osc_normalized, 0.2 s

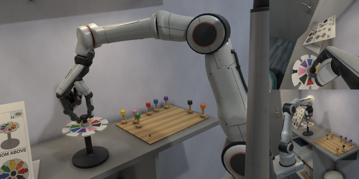R 514 306 179, -11 -23 -97, 37 89 -26, 12, tips 22 43 177, 22 89 178, 10 63 89, -14 60 80, -31 59 72. Base. Camera -256 548 469, 82 -51 -26, -55 -83 -10

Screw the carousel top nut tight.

[0.001, -0.005, 0.000, 0.003, -0.007, -0.462, 1.00, 0.000, 0.000, 0.000, 0.000, 0.000, 0.000, 0.000, 0.000, 0.000, 0.000, 0.000, 0.000, 0.000, 0.000, 0.000, 0.000, 0.000, 0.000]
